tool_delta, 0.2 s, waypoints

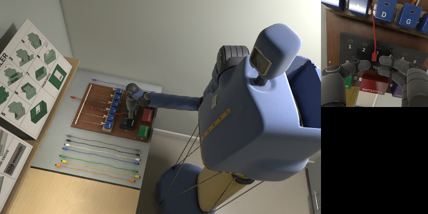R -20 1494 920, 0 100 0, 0 0 100, 20, tips 0 -22 159, 15 20 160, -15 20 160. Base. Camera 1557, 10 83 55, 99 -12 0

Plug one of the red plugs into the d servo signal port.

R504499501501506499501t500499500i500500501m500500500 B500500500
